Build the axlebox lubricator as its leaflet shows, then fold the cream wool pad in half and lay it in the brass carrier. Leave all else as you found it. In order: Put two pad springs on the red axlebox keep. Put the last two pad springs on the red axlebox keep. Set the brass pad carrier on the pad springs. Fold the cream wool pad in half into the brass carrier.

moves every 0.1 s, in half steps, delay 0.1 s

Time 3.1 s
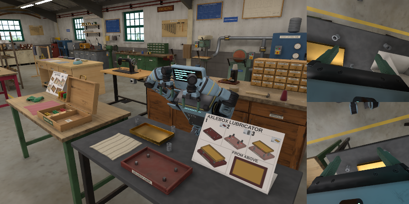C519 R526631665500600500573500432110e491613722 L565635590501600500574500433110e633615589

hold
R500496500 L500496500
R500490500e504488503 L502490500e502488502
R502480502e503478505 L502480502e503478505
R502470502e505470507 L502470502e503470506
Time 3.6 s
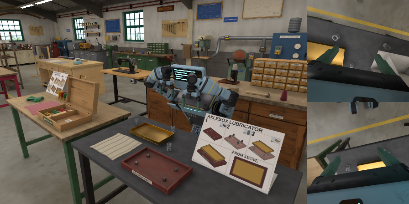C519 R526629665500600500573500432110e491612722 L565633590501600500574500433110e633614589

R502464502e505464505 L500462502e501464508
R500458500e507458505 L500456500e501458510
R500450500e510454503 L500450500e500454512
R500450500500500502500e510454503 L500450500e500454512
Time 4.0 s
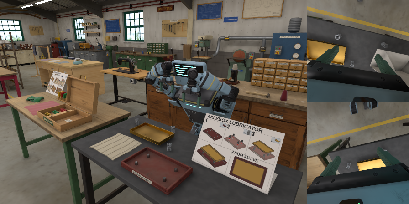C519 R526620665500600500573500432110e493604723 L565624590501600500574500433110e633606591

R500452500e510454503 L500452500498500502500e501456510
R500458500e507458505 L500458500e501460508
R500460500e507460505 L500460500500500500500e499460508
R500462498e505462505 L498462500e499460508
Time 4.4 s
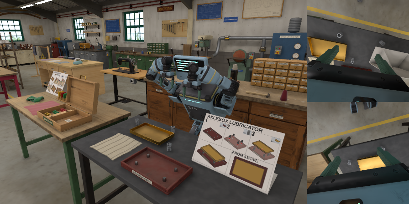C519 R526610665499600500573500432110e495594724 L565614590500600499574500433110e633596593

R500460498e505460505 L498460500e501458508
R500458500e505458505 L500458500e501458508
R500454500e507456505 L500454500e501456508
R500454500e507456505 L500454500e501456510
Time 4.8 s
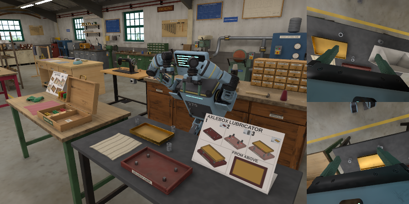C519 R526600665499600500573500432110e497583725 L565603590500600500574500433110e633585595

R500458500e505458505 L500458500e501458508
R500458500e505458505 L500458500e501458508
R500456500498500500500e507458505 L500458500e501456508
R500458500e505458505 L500458500e501458508
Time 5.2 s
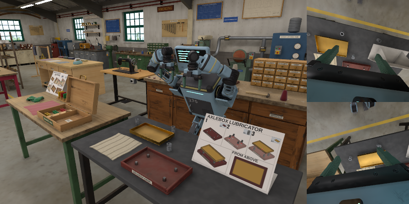C519 R526591665499600500573500432110e498576726 L565595590500600500574500433110e633578597

R500460500e505458505 L500458500e501458508
R500458500e508456503 L500456500e501458508
R500458500e508458501 L500458500e499458508
R500458500e506458501 L500458500e501460508
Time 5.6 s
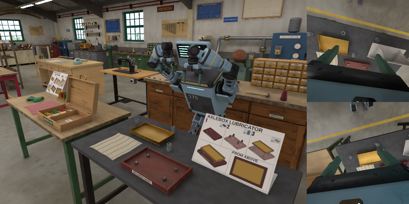C519 R526582665499600499573500432110e499566727 L565586590500600500574500433110e633568599

R500458500e508458503 L500458500e501458508
R500458500e508458503 L500458500e499460508
R500460500e506460503 L500460500e501460506
R502458500e506458503 L500458500e501458508
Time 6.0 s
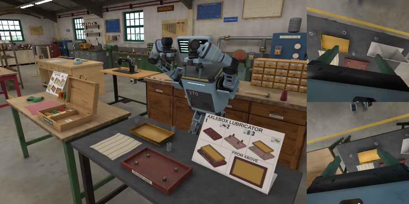C519 R526573665499600499573500432110e501557727 L565576591500600500574500433110e632559601

R500460500e508458503 L498460500e501458508
R498466498e505460505 L498466500e501460508
R498476498e503464505 L498476498e503464505
R498486498e504478503 L498488498e502476502
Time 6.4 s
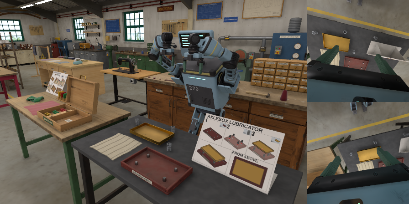C519 R526565665499600499573500432110e502548728 L565568591500600500574500433110e632550602

R496496497502500498500e502492500 L499498496
Re501502496 L498504498
R500496500 L498496500500500500500
hold
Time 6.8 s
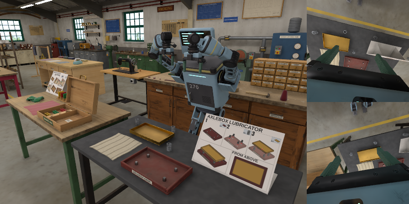C519 R525564664500600500573500432110e502546728 L564568590501600500574499433110e632548603

R502498502 L502496502
R502500500500500500460 L502498500500500500460
R502518488498500502460e501496504 L507516493498500502460e519500493
R503544474495500505460e501496504 L514542484495500505460e543506480
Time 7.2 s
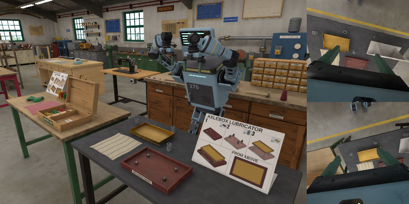C519 R526565664500600500573500432102e502546728 L565568590501600500574499433098e632547603

R505568460493500507461e495510493 L524564473495500505466e559520468
R509584451493500505500e489524478 L531580468495500505500e562534462
R509592447493500505500e490530470 L531588464495500507500e562540462
R507594446493500505500e492532467 L531592464495500507500
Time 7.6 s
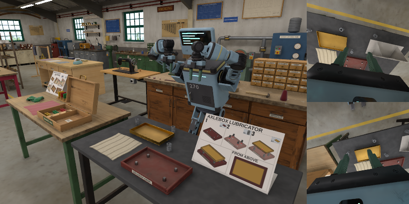C519 R527581655496600496573500432056e501548726 L570584584497600496574499433057e643551597

R507592448493500505500e494530467 L531588466493500507500
R509592449493500505500 L531588466493500505500
R507594446493500507500 L531590464495500505500
R508596445493500505500e498548453 L531592464495500505500
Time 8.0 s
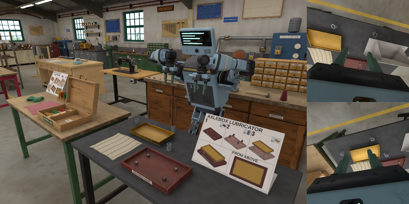C519 R529601644492599491573500432056e500555718 L577604576492599491574500433057e655561590

R507594446493500505500e500550454 L533590464493500507500
R507592448493500505500 L531588466493500507500e548552486
R509592447493500507500 L531590464493500505500
R507594446493500507500 L531592464495500505500
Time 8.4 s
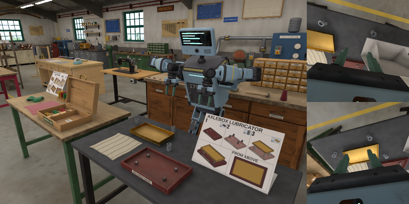C519 R530622632487598487573500432056e501565708 L584624569488598487574500433057e666572586

R507592446491500505500 L531590464493500507500
R507594446491500505500 L531590464493500507500
R507594446493500507500 L531590466493500507500
R507594446493500507500 L531590466493500505500e528536502
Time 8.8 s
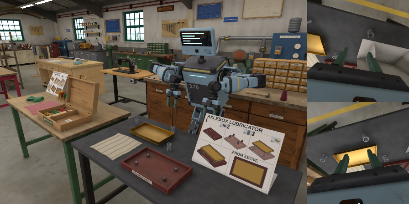C519 R532645619482597481573500432056e506579696 L592646560483597481574500432057e677585585

R507592446493500505500 L531588466495500505500e526530503
R505586448493500505500 L529582466495500507500e522530503
R506572458493500507500 L524568473493500507500e518526502
R504554470493500507500e525526477 L517550480493500507500
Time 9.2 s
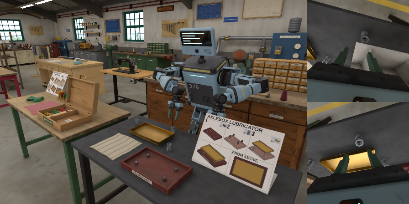C519 R534663609479595478573501432056e511588689 L598663554479595478574500432057e680590586

R500524482493500505500e515508490 L508524489495500505500
R499510492
hold
L500500500
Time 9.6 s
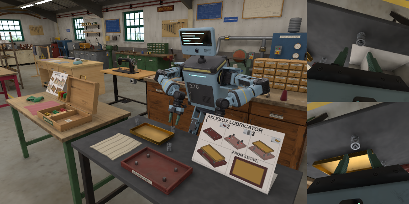C519 R534668606476594475573500432056e515592685 L599668552477594475574500432057e682592586

hold
hold
R498520502 L504520499
R494542503 L506544499
R496554501 L506558499
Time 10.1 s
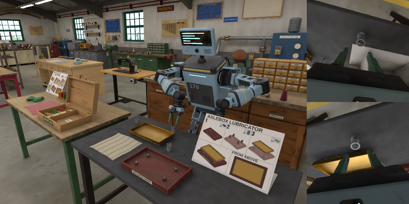C519 R534669606476594475573500432056e515593685 L600669552477594475574500432057e683592586

R498552500500498498500 L502556498498500500500
R498544502 L502546498
R498532502 L500532500
R500516500 L500516500
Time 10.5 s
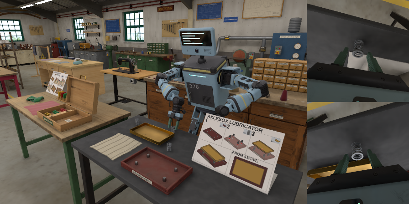C519 R533681607477594475574500433056e516601685 L601682551477594475574500432057e680597586

hold
hold
R500500500500500500460 L500500500500500500460
R500500500500500500460 L500500500500500500460
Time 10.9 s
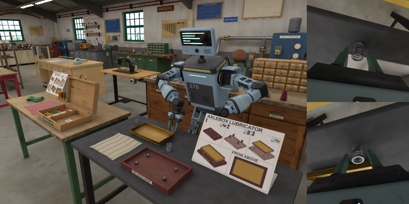C519 R533683606477594475574500433056e516601685 L601683552477594475574500432057e680598586

R500500500500500500460 L500500500500500500460
R500500500500500500460 L500500500500500500466
hold
hold
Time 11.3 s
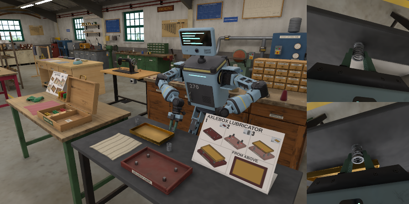C519 R533683606477594475574500433030e516601685 L601683552477594475574500432031e680598586

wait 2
R500468500 L500468500
R498436498 L500434502
R486424486500494500500 L491412505
R473438474500486500500 L483406508
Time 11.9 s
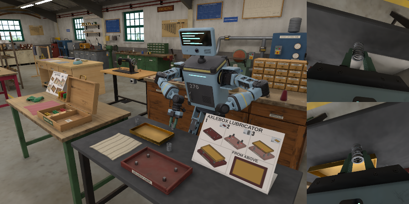C519 R533674606477594474574500433030e515597685 L600674552477594475574500432031e682596586

R456464456500484500500 L468406510
R445490444500484500500 L456410514e475464495
R445504444498484500500 L447414517500502500500e463462493
R448504449498484502500 L445414519e460460495
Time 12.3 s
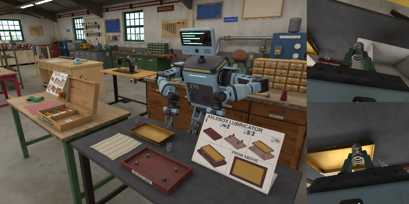C519 R523668596481594473582500442030e516596684 L593654554477594475573500432031e680589586

R461504460498484502500 L447414519
R473504474500484500500 L447414519
R486502486500490500500 L445414517
L445414519
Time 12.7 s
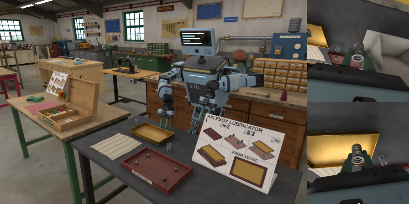C519 R515669589484594471588500452030e522601681 L581635558477594475573500432031e671581585

L447416519
L445414519
L447418517500502500500
L451426516e447456515
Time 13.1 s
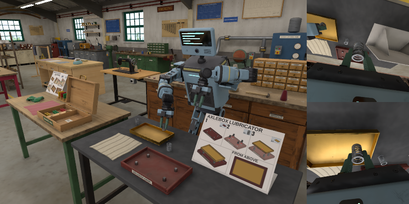C519 R515669589484594470588500452030e522601680 L569617562476594475573500432031e659573586

L462442513e460462515
L475458509e470478510
L487480504
hold
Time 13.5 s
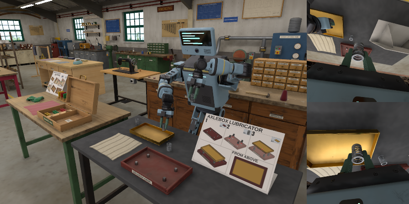C519 R515669589484594470588500452030e522602680 L561605564477594475573500431031e650566588

hold
hold
hold
B502502499
B506505498
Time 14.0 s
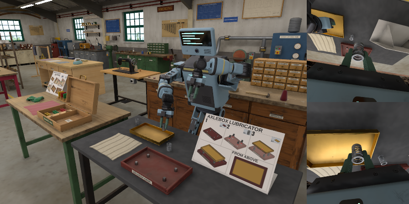C519 R515669589484594470588500452030e522601680 L561605564476594475573500431031e650565589

B511510496
B515514494
B519517492
B523520490
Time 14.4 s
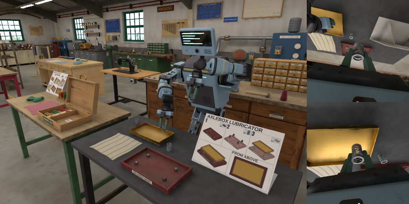C519 R513669584484594470587500451030e522601676 L559605560476594475572500431031e648565583

B526524489
B529527488
B533529487
B536531486
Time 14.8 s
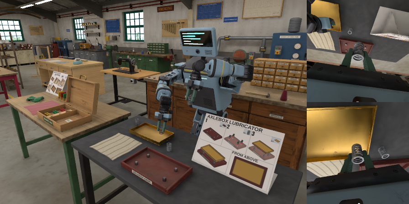C519 R509669573483594471586500449030e520601664 L554605547475594476570500428031e644565567

B538533485
B539535484
B541537483
B542537483
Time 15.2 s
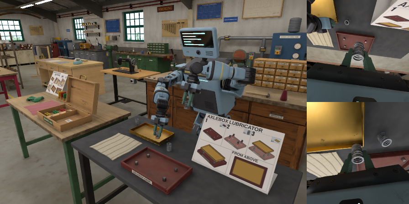C519 R502669556482594472583500445030e517601647 L546605528474594477566500425031e636565544

B543538482
B543538482
B542537483
B541536484
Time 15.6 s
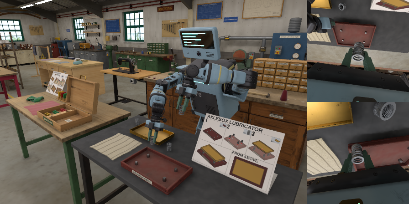C519 R492669538480594473580500440030e513601628 L535605507473594479562500422031e626566519

B540536484
B538534484
B536532485
B534530486
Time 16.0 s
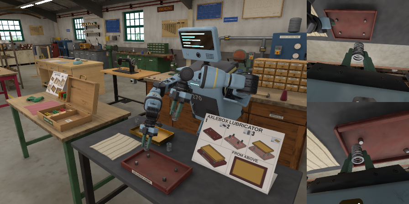C519 R483669521479594474577500436030e508601610 L524605488472594480558500419031e616565495

B531528487
B528525489
B524522490
B521518492
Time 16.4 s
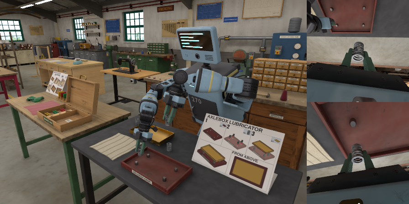C519 R475669508478594475575500434030e503601596 L515605474471594481555500417031e606566477

B516515493
B512511495
B508507497
hold
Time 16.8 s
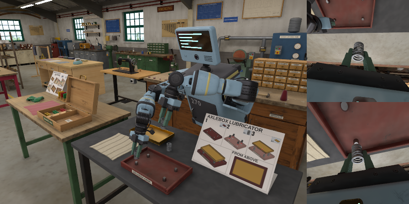C519 R470669501477594475573500432030e501601588 L509605466471594482553500415031e601566468

hold
hold
hold
hold
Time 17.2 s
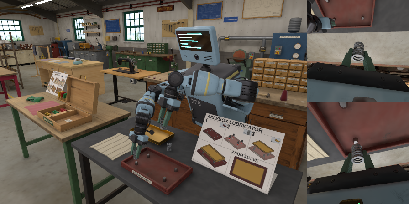C519 R470669501477594475573500432030e500601588 L509605466471594482553500415031e601566467

hold
hold
hold
R502498498 L500526500
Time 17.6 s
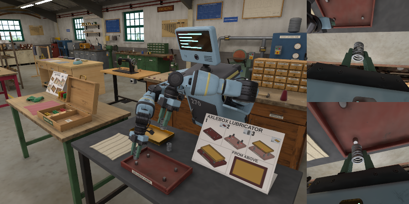C519 R470669501477594475573500432030e500601587 L509605465471594482553500415031e601566467

R505498497 L500556500
R505500497 L500580498
L500588498
L502596500
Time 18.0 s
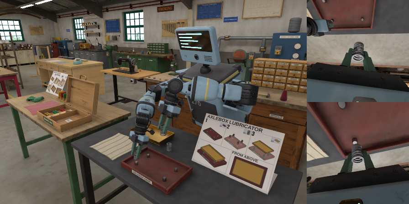C519 R471669500477594475573500432030e501601587 L509616465471594482553500415031e601570465

L502598500e501536490
L500598500e497532494
L500596500
L502598500
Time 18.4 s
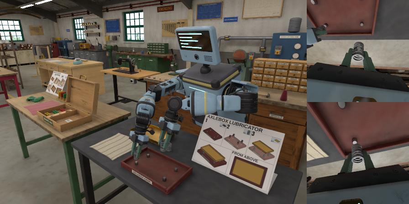C519 R471668500477594475573500432030e501601587 L509637465471594482553500415031e601578463

L500594500
L500592500
L500586500
L500566500
